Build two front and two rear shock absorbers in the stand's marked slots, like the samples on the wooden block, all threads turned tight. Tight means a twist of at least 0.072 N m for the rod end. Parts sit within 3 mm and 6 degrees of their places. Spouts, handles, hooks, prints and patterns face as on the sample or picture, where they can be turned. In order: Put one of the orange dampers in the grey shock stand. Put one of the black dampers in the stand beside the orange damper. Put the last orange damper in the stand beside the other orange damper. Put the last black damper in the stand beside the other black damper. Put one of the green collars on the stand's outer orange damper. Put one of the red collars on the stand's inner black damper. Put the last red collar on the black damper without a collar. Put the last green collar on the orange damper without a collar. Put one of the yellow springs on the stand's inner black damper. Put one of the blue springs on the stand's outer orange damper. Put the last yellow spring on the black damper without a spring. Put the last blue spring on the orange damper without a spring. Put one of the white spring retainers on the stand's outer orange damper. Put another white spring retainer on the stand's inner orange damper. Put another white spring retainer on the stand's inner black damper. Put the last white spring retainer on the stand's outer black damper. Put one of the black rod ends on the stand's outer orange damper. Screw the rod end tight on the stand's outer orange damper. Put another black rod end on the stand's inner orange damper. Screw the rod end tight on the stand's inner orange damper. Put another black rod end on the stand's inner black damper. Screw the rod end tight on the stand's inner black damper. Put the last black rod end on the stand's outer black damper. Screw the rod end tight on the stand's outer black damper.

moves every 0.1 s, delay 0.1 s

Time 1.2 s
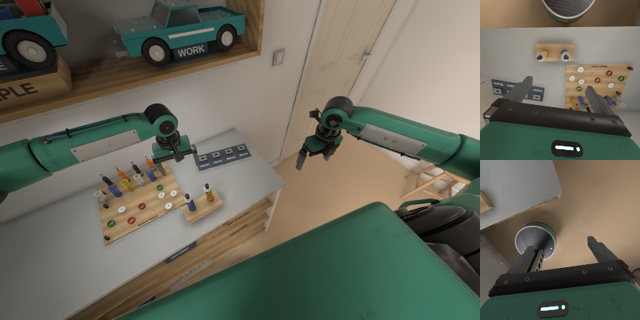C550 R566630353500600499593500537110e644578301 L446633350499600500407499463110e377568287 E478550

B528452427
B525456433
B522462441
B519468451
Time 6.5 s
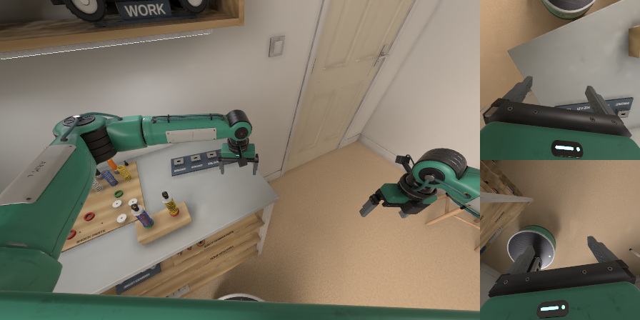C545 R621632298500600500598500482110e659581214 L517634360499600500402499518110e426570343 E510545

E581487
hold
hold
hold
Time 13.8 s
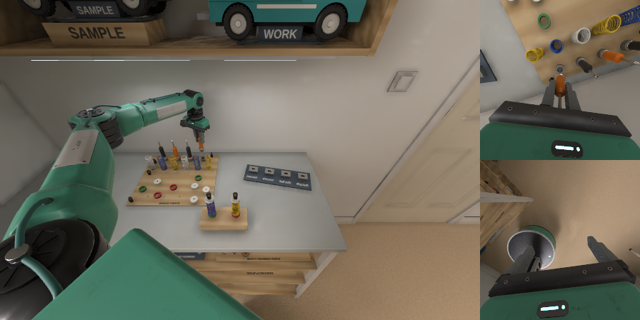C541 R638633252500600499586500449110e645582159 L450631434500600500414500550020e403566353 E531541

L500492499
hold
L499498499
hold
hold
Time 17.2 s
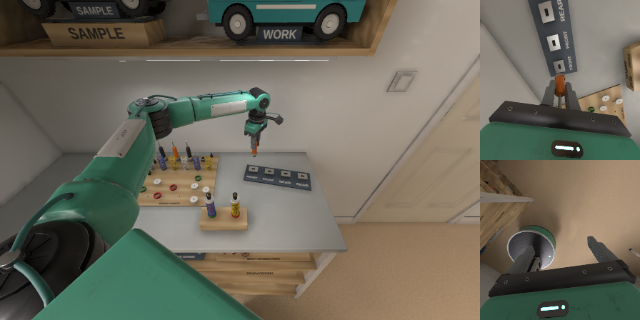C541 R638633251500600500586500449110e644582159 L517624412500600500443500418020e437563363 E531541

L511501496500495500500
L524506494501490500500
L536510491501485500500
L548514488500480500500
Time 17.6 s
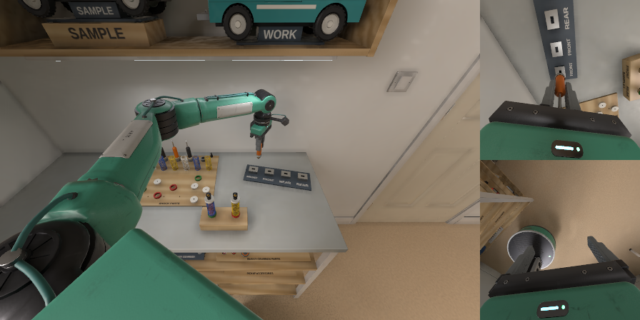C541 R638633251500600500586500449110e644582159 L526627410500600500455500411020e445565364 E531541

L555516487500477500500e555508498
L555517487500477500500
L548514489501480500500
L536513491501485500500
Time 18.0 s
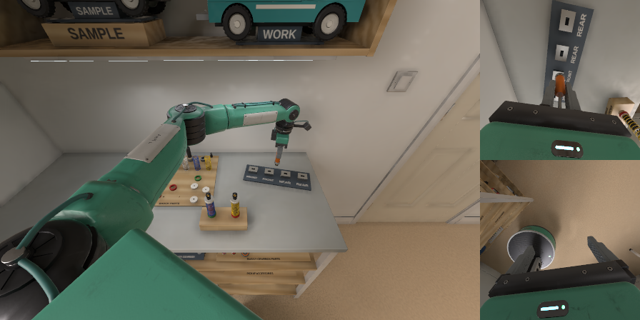C541 R637633251500600500586500449110e644582159 L548634405499600500485499401020e466569362 E531541

L523512494500489500500
L512511496500494499500
L504509498
L499505499
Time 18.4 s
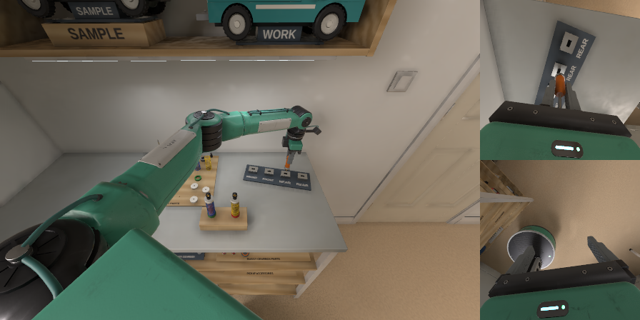C541 R637633251500600500586500449110e644582159 L555639404500600500496500400020e473572360 E531541

L498502500500500500500
hold
L499500499
hold
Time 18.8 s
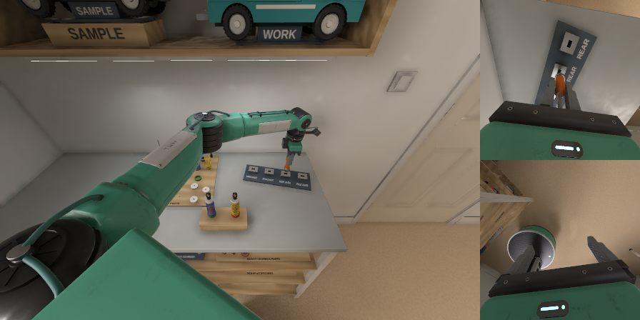C541 R637633251500600500586500449110e644582159 L556640404500600500496500400020e473573360 E531541

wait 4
L498499500
L498499502
L499500503
L499502501
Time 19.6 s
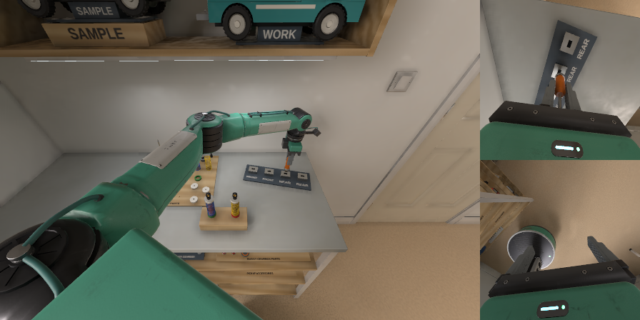C541 R637633251500600500586500449110e644582159 L555640404500600500496500400020e474573360 E531541

L499503499
L498504499
L498504500
L498504500
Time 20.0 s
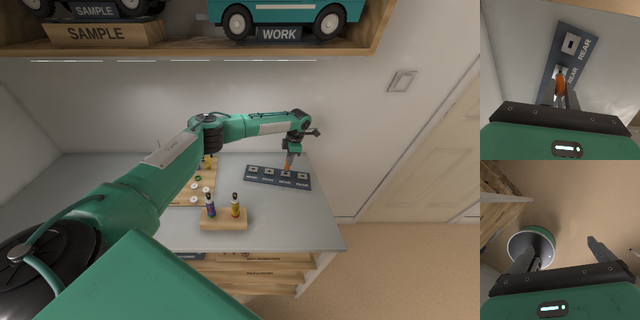C541 R637633251500600500586500449110e644582159 L556642404500600500496500400020e474574360 E531541

L499504499
L499504499
L499504499
L498504499
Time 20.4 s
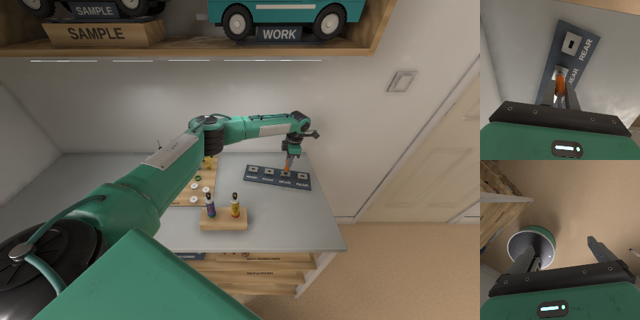C541 R637633251500600500586500449110e644582159 L556644405500600500496500400020e475575359 E531541

L498505499
L498505499
L499504499
L499504499
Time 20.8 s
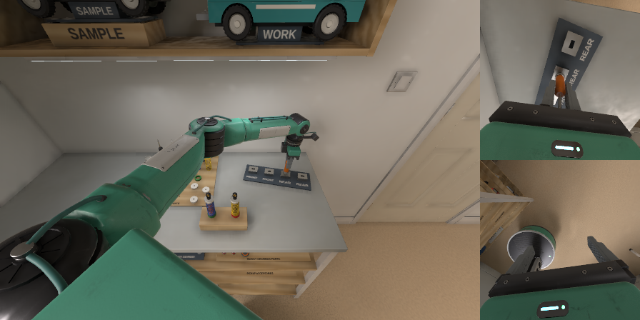C541 R637633251500600500586500449110e644582159 L556646404500600500496500400020e475576359 E531541

L498504499
L498504500
L498503500e505500498
hold
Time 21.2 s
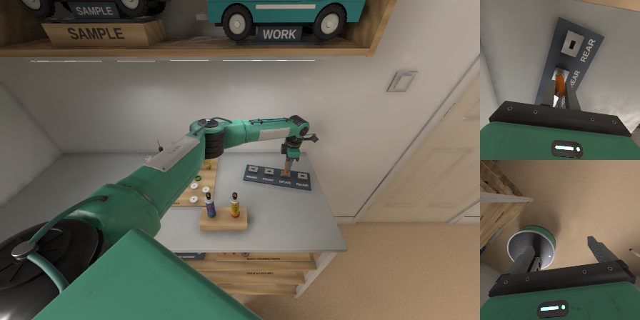C541 R637633251500600500586500449110e644581159 L556648405500600500496500400020e475577359 E531541

hold
hold
hold
L499499500
hold
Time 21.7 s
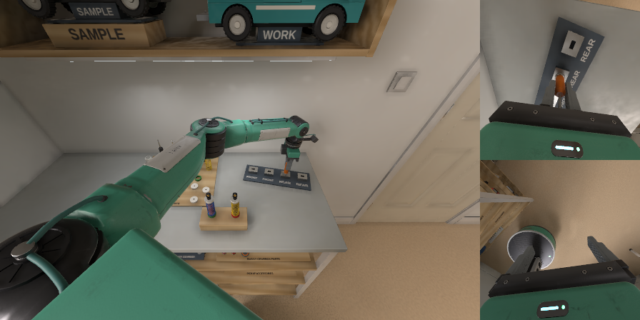C541 R638634252500600500586500449110e644582159 L556648405500600500496500400020e476577359 E531541

hold
hold
L498499499500500499521
hold
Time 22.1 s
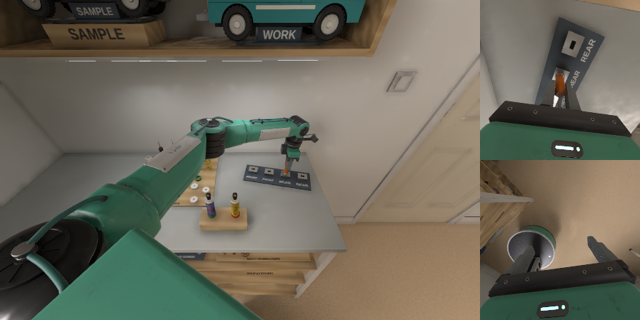C541 R637634251500600500586500449110e644582159 L556648405500600500496500400020e475577359 E531541

L498499499500500500500
L499499500
hold
hold
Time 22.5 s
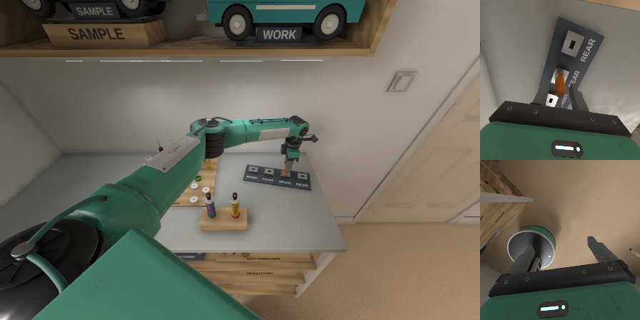C541 R637634251500600500586500449110e644582159 L556648405500600500496500400041e476577359 E531541

L492498500500501500500
L484496502500503500500
L470493506500506500500
L458490509500510500500
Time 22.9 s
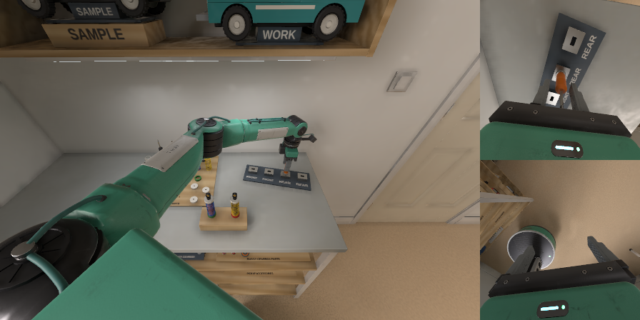C541 R637634251500600500586500449110e644582159 L551647405500600500493500400041e469576361 E531541

L445488513500513500500e453490509
L438487515500514500500
L434486515500515500500
L434486515500515500500
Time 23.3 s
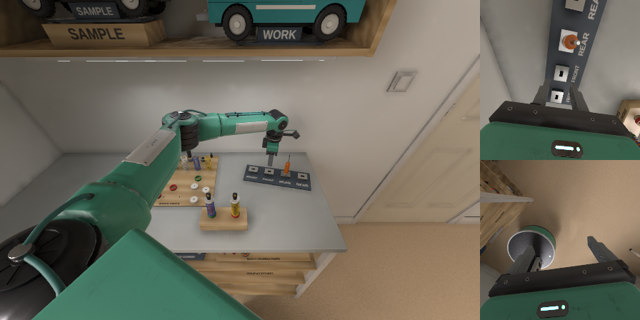C541 R637634251500600500586500449110e644582159 L529643411499600500474500403041e446572363 E531541

L435486515499515500500e450492496
L435486515499515500500e453491494
L435486515500515500500e455491492
L435486515500515500500e459494491
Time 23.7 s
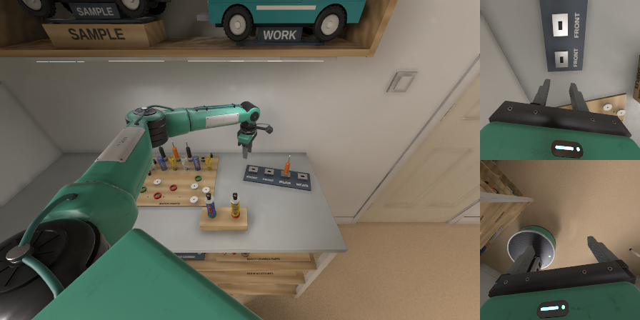C541 R638634251500600500586500449110e644582159 L501637418500600500453500412041e425569361 E531541

L436486515500515500500e463494490
L436486515500515500500e464493488
L435486515500515500500e467492488
L435486515500515501500
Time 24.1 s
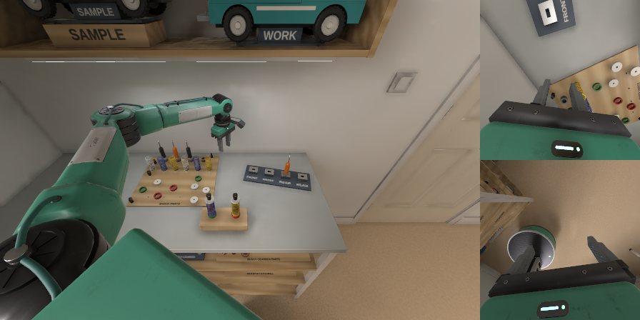C541 R638633251500600500586500449110e645582159 L474631424500600500435501424041e408565356 E531541

L436486515500515501500
L437487514500515500500
L443488513500513500500
L450489511500511500500
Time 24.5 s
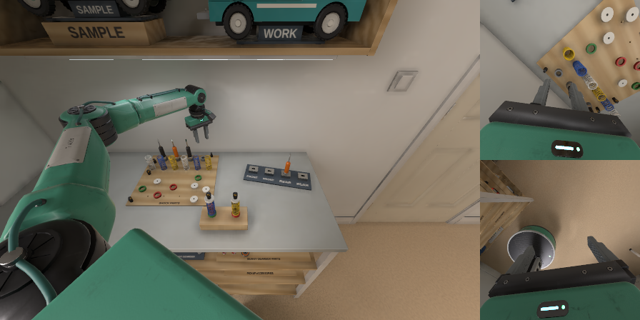C541 R638633252500600500586500449110e645582159 L448625431501600500420501440041e398563350 E531541

L463494508500509501500e494495497
L473499506500507501500
L486503503
L493506500500501500500
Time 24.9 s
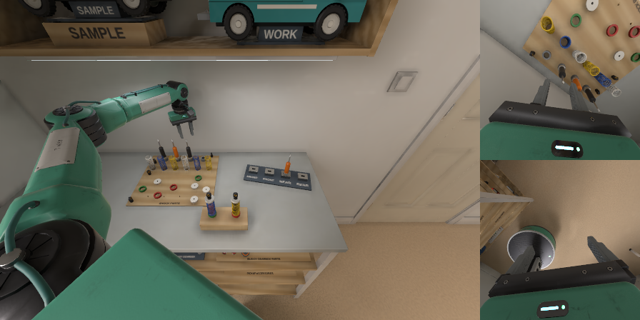C541 R638633252500600500586500449110e645582159 L433625434500600500413500450041e395563349 E531541

L499504499
L500502499
hold
hold
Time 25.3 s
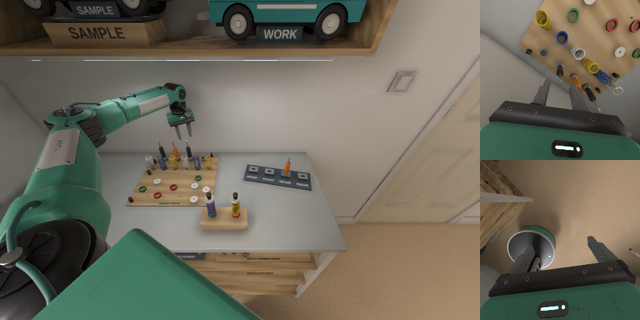C541 R638633252500600500586500449110e645582159 L432626434500600500413500450041e395563349 E531541

hold
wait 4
L500505498
L500513498
L500523498
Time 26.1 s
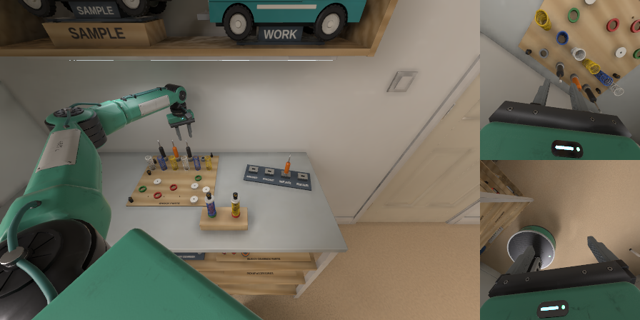C541 R638633252500600500586500449110e645582159 L433629434500600500413500450041e395564349 E531541

L500530499
L500534499
L500532499
L500525498
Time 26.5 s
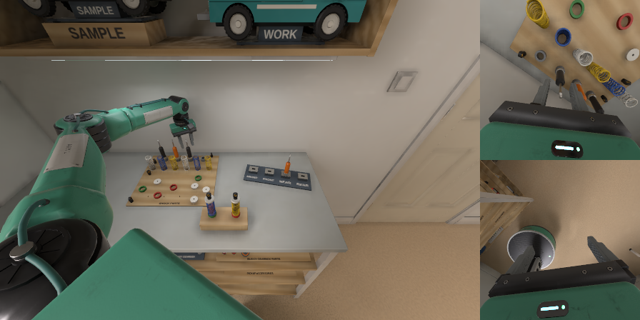C541 R638633252500600499586500449110e645582159 L433643434500600500413500450041e397569350 E531541

L500517498
L500510499
L500505499
hold
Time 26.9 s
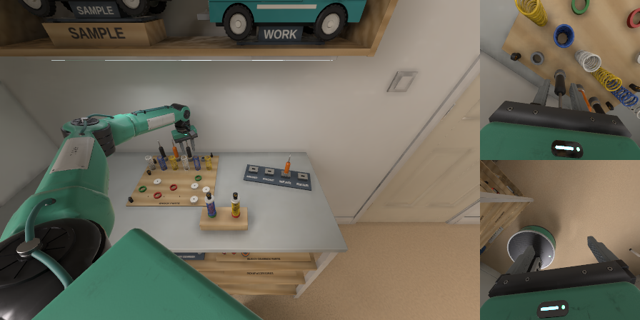C541 R638633252500600500586500449110e645582159 L433649434500600500413500450041e398571350 E531541

hold
L500498499500500500460
hold
hold
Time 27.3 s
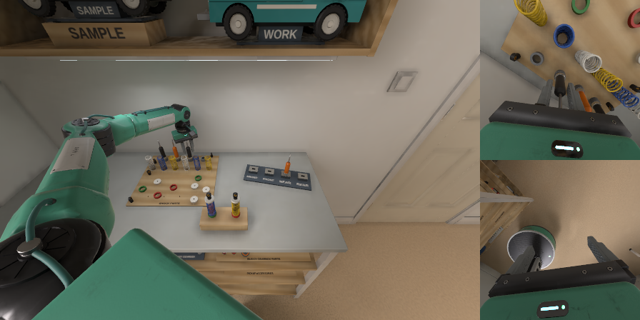C541 R638633252500600499586500449110e645582159 L433649434500600500413500450020e398572350 E531541

hold
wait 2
L499492499
L499484499
L500474499e499489501
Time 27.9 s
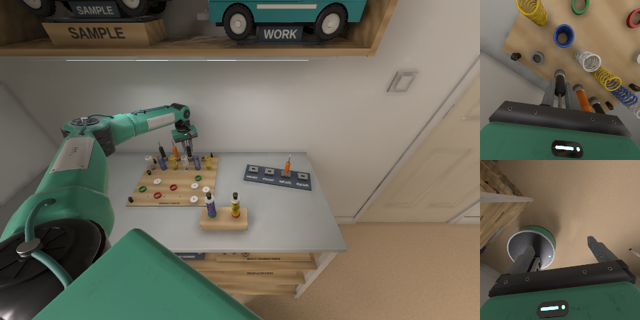C541 R638633251500600499586500449110e645582159 L433646434500600500413500450020e397571349 E531541

L500469499
L500468499
L500471499
L500478499
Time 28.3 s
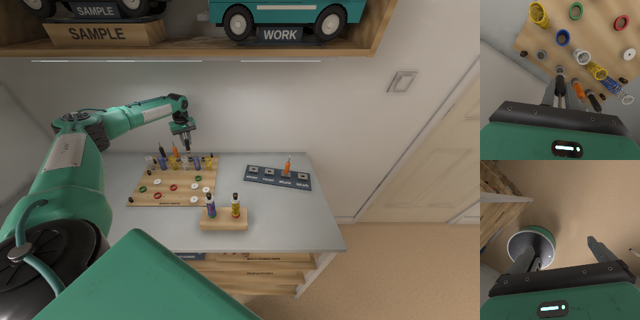C541 R638633252500600499586500449110e645582159 L433634434500600500413500450020e396566349 E531541

L500487499
L500493499
L500495499
hold
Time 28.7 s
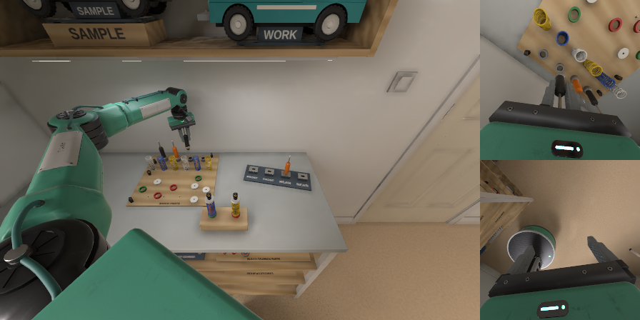C541 R638633252500600499586500449110e645582159 L433630434500600500413500450020e395565349 E531541

hold
hold
L505498498
L512497496500501500500
L525496493500502500500
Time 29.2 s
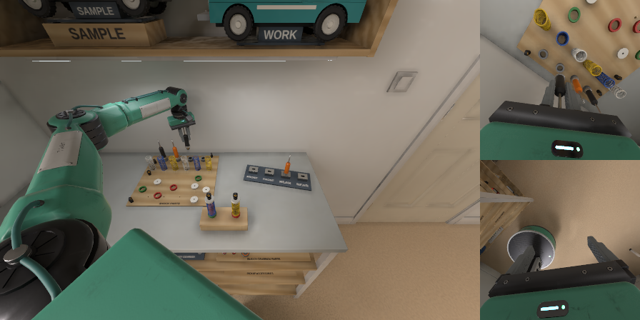C541 R638633252500600499586500449110e645582159 L434630434500600500413500450020e396565349 E531541

L537496490500503500500
L550496486500503500500e515497508
L558497484500503500500e521497512
L562497484500504500500e526500513
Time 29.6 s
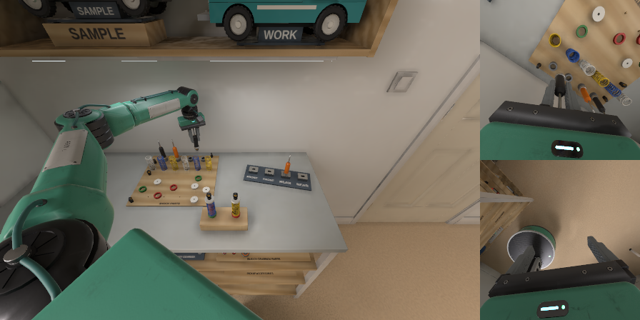C541 R638634252500600499586500449110e645582159 L451629429500600500411500454020e401564352 E531541

L562498483500504500500e529503514
L562499483500504499500e530499513
L561502483500504499500
L562502484500504499500
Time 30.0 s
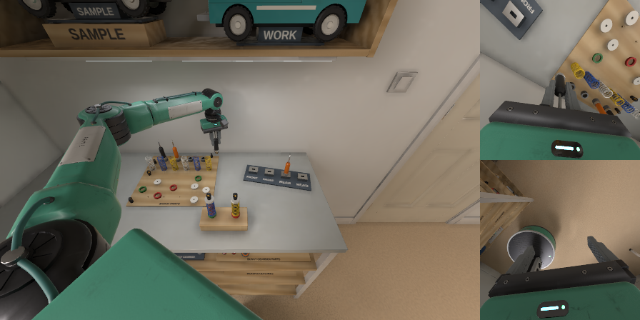C541 R638633251500600499586500449110e645582159 L478628423500600500409500459020e413564358 E531541

L561504484500503500500
L561507484500503500500
L561509484500504500500e545505508
L560510484501504499500e548504508
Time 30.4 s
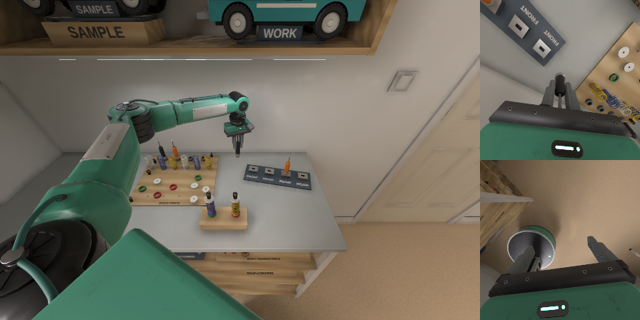C541 R638633251500600499586500449110e644581159 L504631416500600499407499464020e431566362 E531541

L558510484501504499500
L553510485500503500500
L546508488500503500500
L534509491
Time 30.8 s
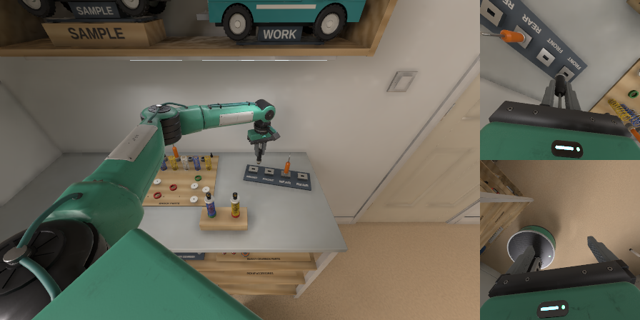C541 R638633251500600500586500449110e644582159 L527636411499600500405499468020e449570364 E531541

L522510493
L510509496500501499500
L503508498
L499505500
